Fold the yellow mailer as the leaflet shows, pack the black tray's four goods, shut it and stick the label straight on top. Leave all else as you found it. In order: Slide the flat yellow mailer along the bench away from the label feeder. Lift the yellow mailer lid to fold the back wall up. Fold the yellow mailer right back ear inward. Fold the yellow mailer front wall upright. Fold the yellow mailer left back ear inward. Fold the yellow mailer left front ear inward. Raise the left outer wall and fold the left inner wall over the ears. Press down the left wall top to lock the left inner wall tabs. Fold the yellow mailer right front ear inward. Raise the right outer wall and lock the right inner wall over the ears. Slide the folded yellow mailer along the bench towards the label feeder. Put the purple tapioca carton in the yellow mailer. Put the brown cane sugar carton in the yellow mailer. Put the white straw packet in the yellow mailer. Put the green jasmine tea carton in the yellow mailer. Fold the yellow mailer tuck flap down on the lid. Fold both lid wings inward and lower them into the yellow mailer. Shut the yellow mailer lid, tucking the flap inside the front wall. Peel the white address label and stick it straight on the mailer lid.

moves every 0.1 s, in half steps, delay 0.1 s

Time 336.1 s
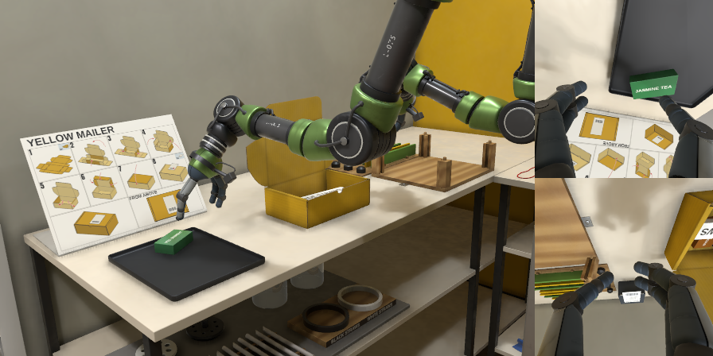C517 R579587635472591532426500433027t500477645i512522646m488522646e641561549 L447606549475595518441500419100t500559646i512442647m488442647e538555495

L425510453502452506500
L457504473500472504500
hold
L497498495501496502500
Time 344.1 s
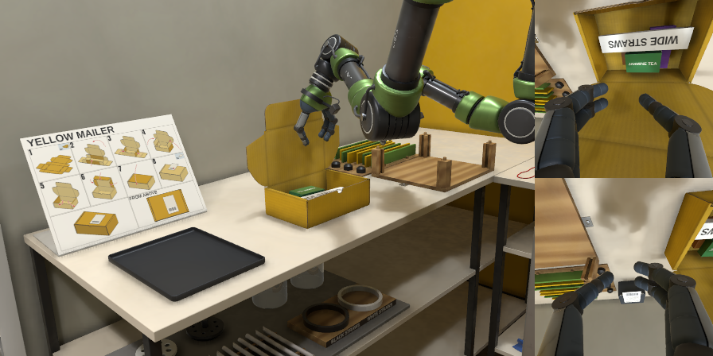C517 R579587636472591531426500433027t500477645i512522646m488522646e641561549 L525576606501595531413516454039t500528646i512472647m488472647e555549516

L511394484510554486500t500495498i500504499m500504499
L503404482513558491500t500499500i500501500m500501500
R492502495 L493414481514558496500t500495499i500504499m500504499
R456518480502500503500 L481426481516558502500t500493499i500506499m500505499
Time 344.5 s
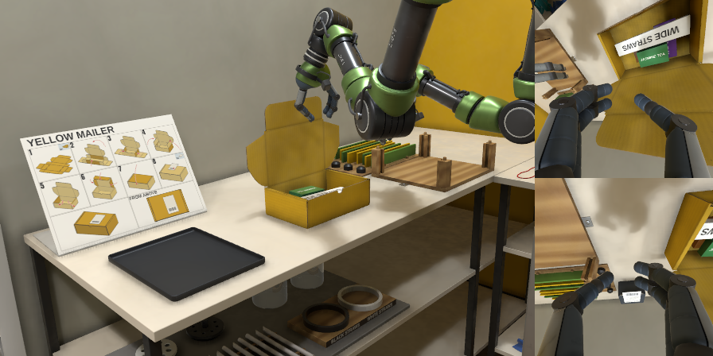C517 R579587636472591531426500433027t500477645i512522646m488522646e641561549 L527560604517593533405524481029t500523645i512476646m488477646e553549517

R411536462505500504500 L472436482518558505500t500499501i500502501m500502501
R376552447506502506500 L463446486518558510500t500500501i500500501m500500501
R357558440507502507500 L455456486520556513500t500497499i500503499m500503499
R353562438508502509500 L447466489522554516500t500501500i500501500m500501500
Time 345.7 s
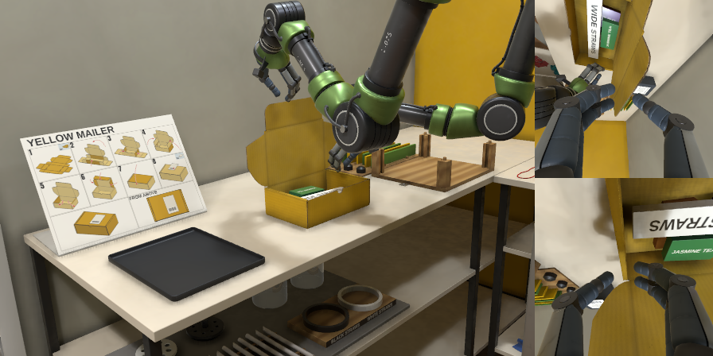C517 R545602622467587537425500434027t500477645i512522646m488522646e628559553 L502546600522586546422487561024t500521645i512480647m488480646e542552506

hold
hold
hold
hold
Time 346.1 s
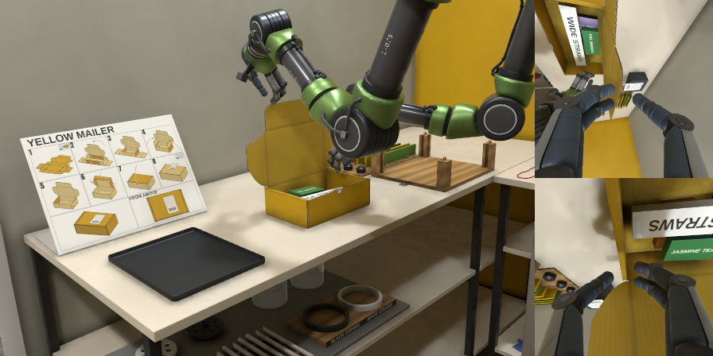C517 R544602622467587537425500434027t500477645i512522646m488522646e628559553 L495547599518583553428475564024t500521645i512480647m488480646e541553501

hold
L502498499
hold
R499498498
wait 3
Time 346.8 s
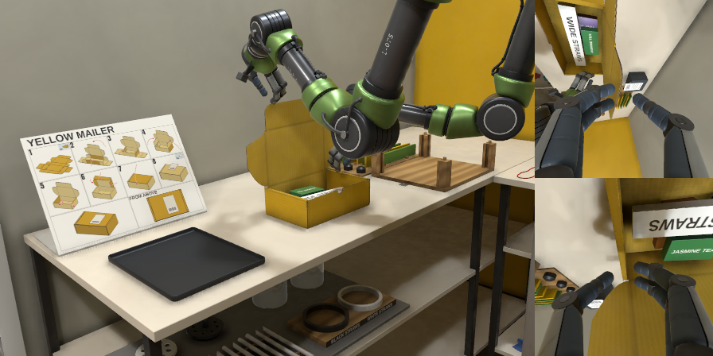C517 R544602622467587537425500434027t500477645i512522646m488522646e628559553 L495547599518583553428475564024t500521645i512480647m488480646e541553501

R500526500 L509516506
R500550500 L516534514500502500500t500496499i500503499m500503499
R502564499t500503499i500498499m500497499 L522550519t500498500i500502500m500502500
R502558499t500502500i500497500m500497500 L525552520t500495499i500505499m500505499
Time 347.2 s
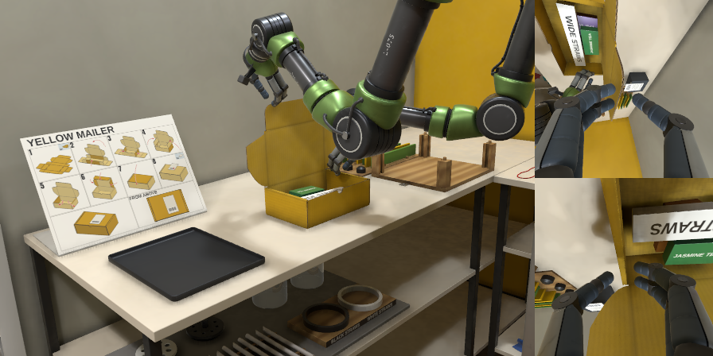C517 R544605622467587537425500434027t500477645i512522646m488522646e628559553 L495548600518583553428475564023t500520645i512480646m488480646e541554501

R503538498t500504500i500496500m500496500 L521544518t500500501i500501501m500501501
Rt500503501i500497501m500497501 L518536512t500496499i500503499m500503499
Rt500504501i500496501m500496501 L512522507t500499501i500502501m500502501
Rt500504500i500496500m500496500 Lt500496500i500504500m500504500
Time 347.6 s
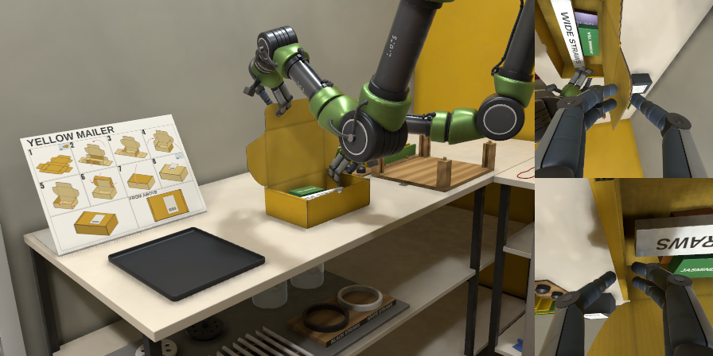C517 R544612622467587537425500434020t500481645i512518646m488518647e628559553 L499556603519583553428475565016t500516645i512484646m488484646e544555499

Rt500505500i500495500m500494500 Lt500497501i500504501m500504501
Rt500505500i500494500m500494500 Lt500496500i500505500m500505500
Rt500505500i500495500m500495500 Lt500496500i500505500m500505500
Rt500501500i500495500m500494500 Lt500495500i500506500m500506500
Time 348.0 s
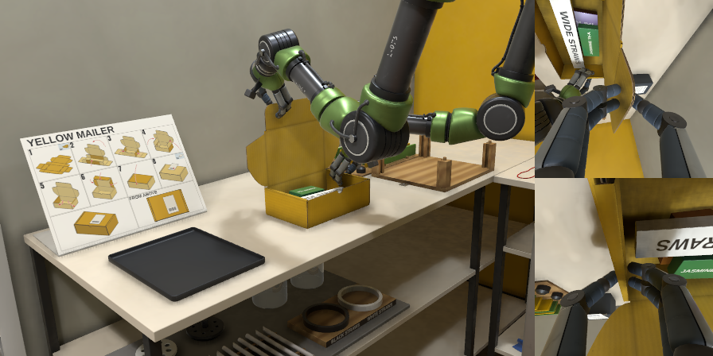C517 R544612622467587537425500434009t500486646i512513647m488512647e628559553 L499557604519583553428475565007t500513645i512488647m488488647e545555499

Rt500499500i500494500m500499500 Lt500496500i500506500m500505500
Rt500507497i500495498m500495498 Lt500498500i500501500m500505500
Rt500517492i500489494m500488494 L502498499t500492496i500507496m500506497
Rt500525487i500483491m500482491 Lt500483490i500514492m500513493
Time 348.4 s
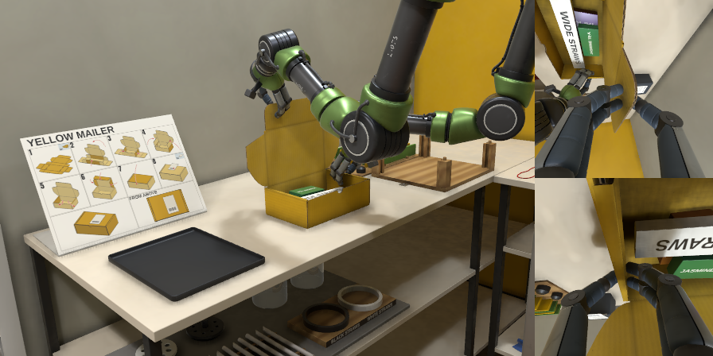C517 R544612622467587537425500434006t500487646i512510647m488510647e628559553 L499557604519583553428475565002t500510646i512491648m488492647e545555499

Rt500525487i500482491m500481491 Lt500476486i500520490m500518490
Li500518491
Li500518491
hold
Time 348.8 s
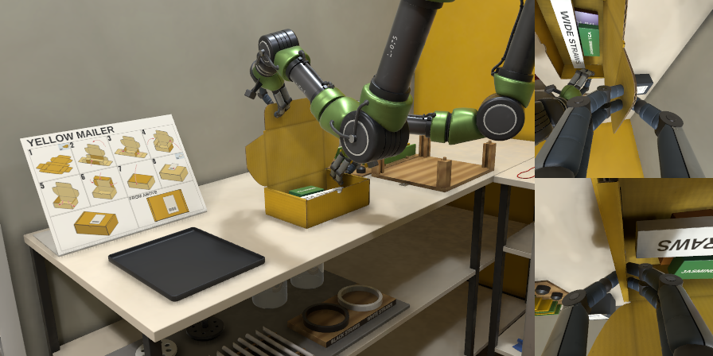C517 R544612622467587537425500434003t500489645i512510646m488509646e628559553 L499558604519583553428475565000t500508644i512493646m488493646e545555499

Rt500523488m500481491
L503498498502498503500
L509500492510490515500
L516502485519480530500
L527506475527474542500
L532510468532470550500
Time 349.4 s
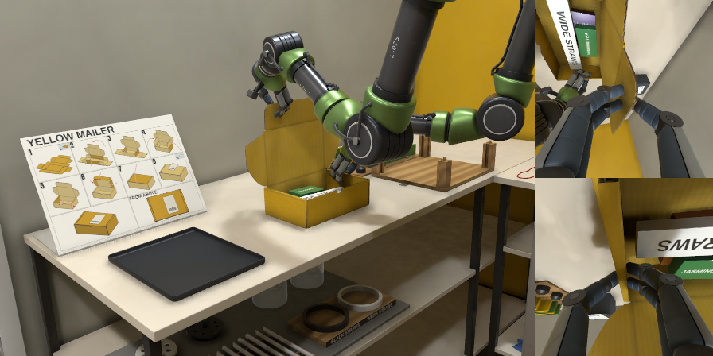C517 R544613622467587537425500434003t500489645i512510646m488509646e628559553 L499558604515582555428471563000t500508644i512493646m488493646e548557496

L533516467534472552500
L532522468534474552500
L528526473531478549500i500514493
L522530479528480544500
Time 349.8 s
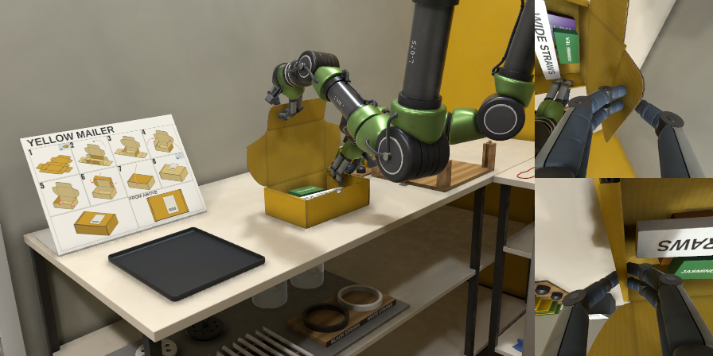C517 R544612622467587537425500434003t500489645i512510646m488510646e628559553 L503558599483570569431442543000t500511645i512495645m488493645e559561480

L518532484523484540500i500511495m500516493
L517534486521484536500
L514536489520486535500
L512536490522486534500t500474485i500508496
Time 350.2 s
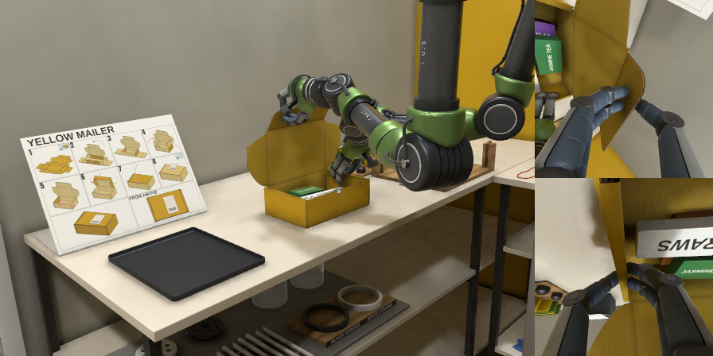C517 R544613622467587537425500434003t500489645i512510646m488510646e628559553 L506561596463554576443423527000t500511645i512498644m488494645e564561469

L511536491522486534500
L511540491526486540500
L509546492532484546500
L508550495537484554500
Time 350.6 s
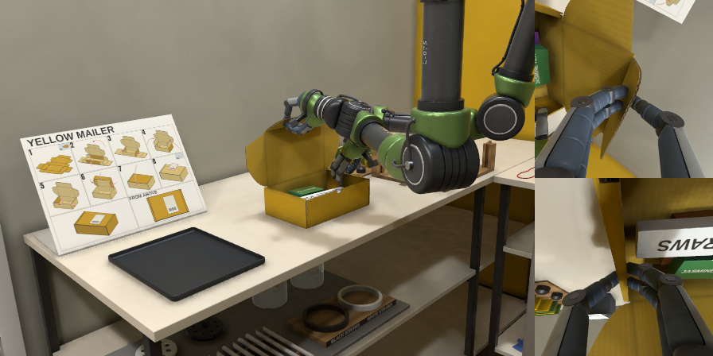C517 R544612622467587537425500434003t500489645i512510646m488510646e628559553 L507565595450538578456411514000t500510645i512498644m488493645e565561465

L507552500541486559500
L505552504542488561500
L501552509542492561500
L502540506534494549500
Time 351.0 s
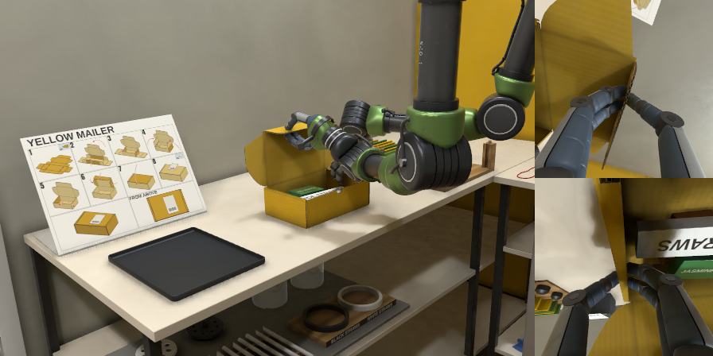C517 R544612622467587537425500434003t500489645i512510646m488510646e628559553 L508572595437505577484402493000t500509644i512496645m488493645e563561472

L502526503t500477487i500511495
L503512501511498514500t500489495i500506498m500508497
Lt500501500i500501500m500501500
Lt500502500i500499499m500498500
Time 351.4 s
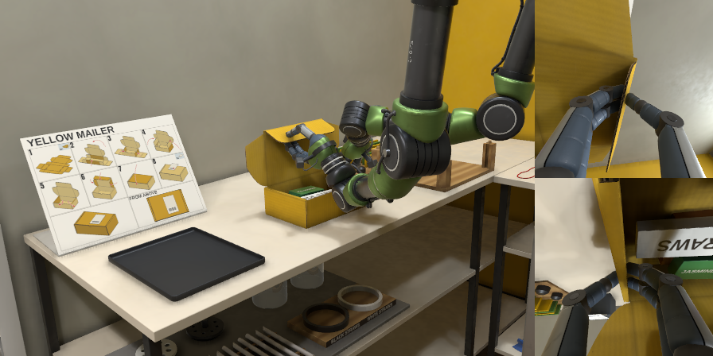C517 R544613622467587537425500434003t500489645i512510646m488509646e628559553 L507576595437481575505402479000t500509644i512495646m488493645e560560485

Lt500502500i500497499m500497500
Lt500502500i500496500m500495500
Lt500506500i500488501m500491501
Lt500507500i500489501m500492501
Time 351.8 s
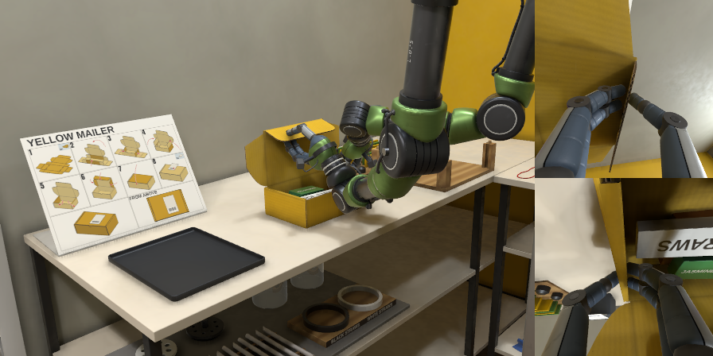C517 R544613622467587537425500434003t500489645i512510646m488509646e628559553 L508576596437480575505403478006t500515645i512493645m488490645e560560486

Lt500506499i500491501m500493501
Lt500504499
Lt500501499
Rt500522489i500481491m500480490
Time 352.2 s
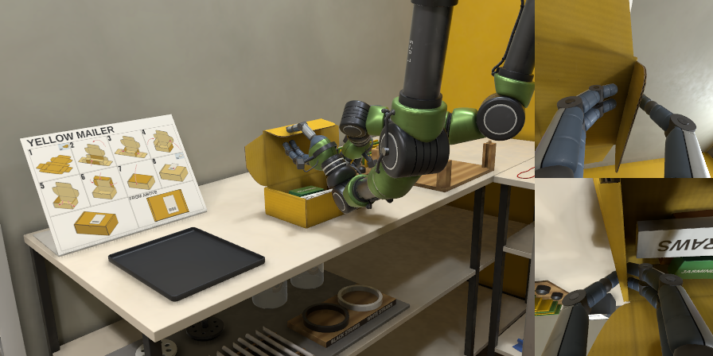C517 R544612622467587537425500434003t500489645i512510646m488509646e628559553 L508576596437480575505403478024t500524646i512483646m488483646e560560486

Lt500497500i500499500
Lt500496500
Lt500495500
Lt500494499
Lt500494499
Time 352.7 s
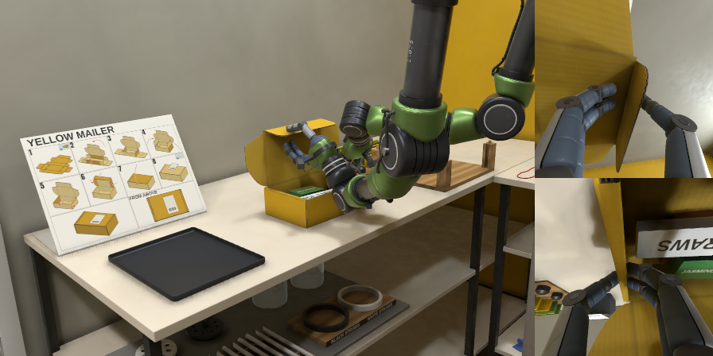C517 R544612622467587537425500434003t500489645i512510646m488509646e628559553 L508576596436480574505403478027t500525646i512481647m488481647e560560486

Lt500494499
Lt500494499
Lt500494499
hold
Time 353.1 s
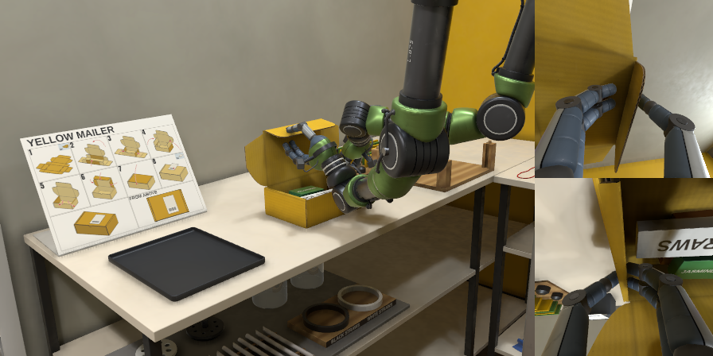C517 R544612622467587537425500434003t500489645i512510646m488509646e628559553 L508576596436480574505403478024t500522646i512481647m488481647e560560486

Lt500495499
hold
hold
L506502494
L525508469
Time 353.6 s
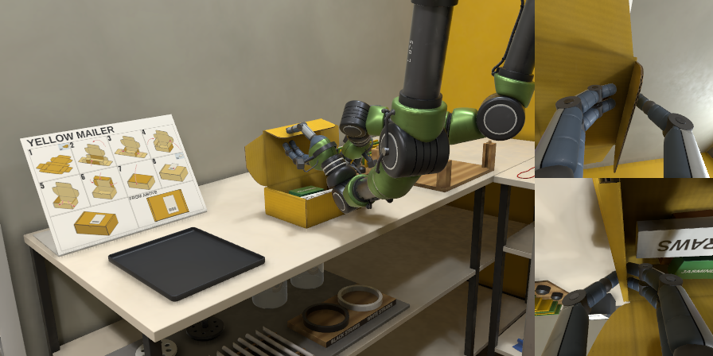C517 R544613622467587537425500434003t500489645i512510646m488509646e628559553 L508576596436480574505403478022t500521646i512481647m488481647e560560486

Rt500517492i500486493m500485493 L542516440501496497500
Rt500506498i500495498m500495498 L512512419501480487500
R501498497t500499500i500501500m500501500 L463504412501458476500t500497499
Rt500498500i500502500m500502500 L410498420500440462500
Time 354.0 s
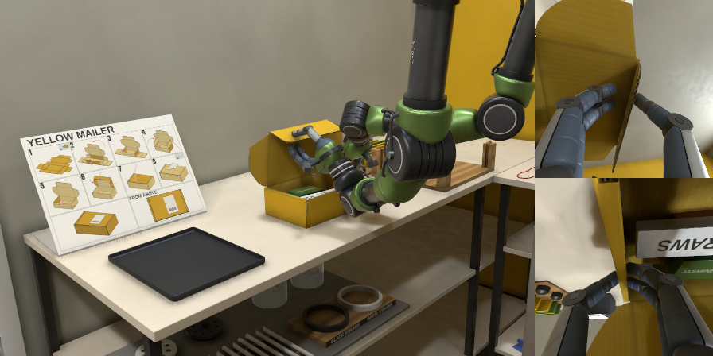C517 R544612622467587537425500434004t500488645i512510646m488510647e628559553 L511578589434481573504403478022t500520645i512481647m488481647e562561480

Rt500497500i500503500m500503500 L382500428497432452500t500498499
Rt500496500i500504500m500504500 L378510436497432443500t500499499
R503492498t500493500i500507500m500507500 L384516441495434437500t500501500
R515462486t500495500 L400524448492442429500t500502501
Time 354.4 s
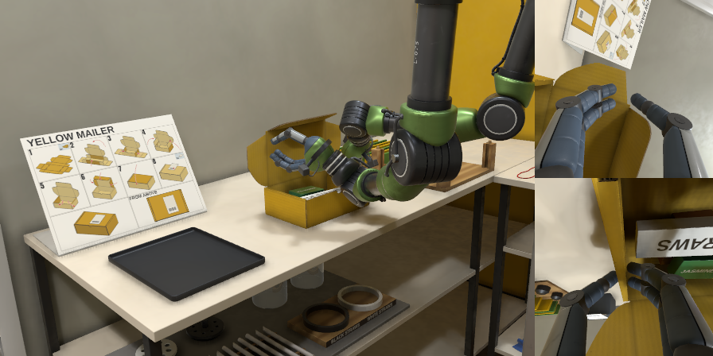C517 R544612622467587537425500434011t500485645i512513647m488513647e628559553 L495579577412498548490403478020t500518644i512481647m488481647e562561477

R529430479497494502500i500504500 L413528454491448423500
R539414501485474510500 L428532466492458417500
R544412536476452518500 L442532476494468413500
R538412563474432526500 L455532489495480411500
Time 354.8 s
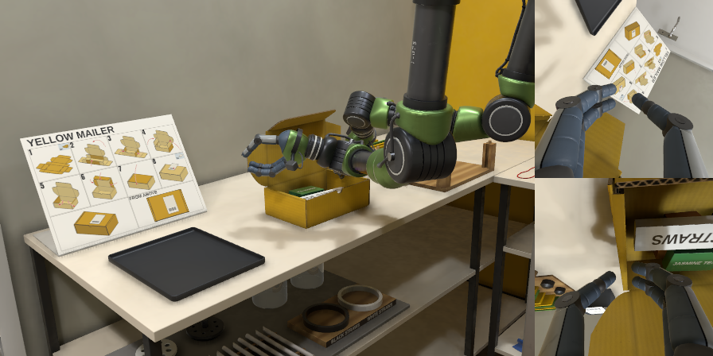C517 R547605620465587534427498431022t500480645i512519647m488519647e632560552 L480584569409535520461412475022t500520645i512481647m488481647e561561481

R531408575483420532500 L464530499498492408500
R525408572494416535500 L475526506501504409500
R520412568504416540500 L482522509505516411500
R518420565514418544500 L493518507509528414500
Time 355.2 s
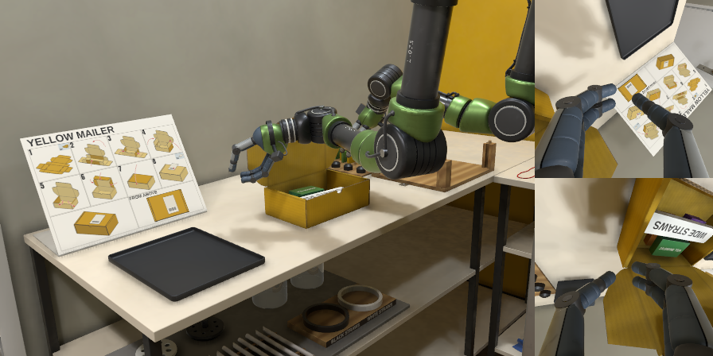C517 R551594628447584509454480413022t500480645i512519647m488519647e637561553 L474590567429569512430434471022t500520645i512481647m488481647e557560486

R513428565521422548500 L500516507514538418500
R499430572530426550500 L509512506521548425500
R484432575535434551500 L513506509529554431500
R482448557529454538500 L516492514539558442500
